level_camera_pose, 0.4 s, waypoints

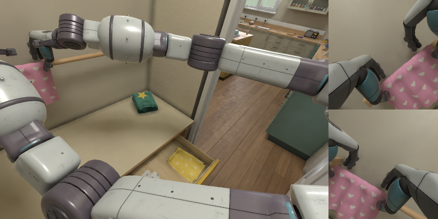R -458 306 634, -42 90 15, -72 -42 56, 44, tips 21 26 153, 30 90 154, 6 91 154. L -581 305 499, -37 91 21, 61 40 -68, 44, tips 21 -26 153, 30 -90 155, 6 -90 154. Base. Camera 1526, 7 61 79, 99 -12 0
R385577408458590515428458556044t500500500i500500500m500500500 L355576375463591521561540432044t500500500i500500500m500500500 B500500500

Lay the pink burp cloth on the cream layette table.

R384579409458590515428458556044 L353579375463590521561541432044
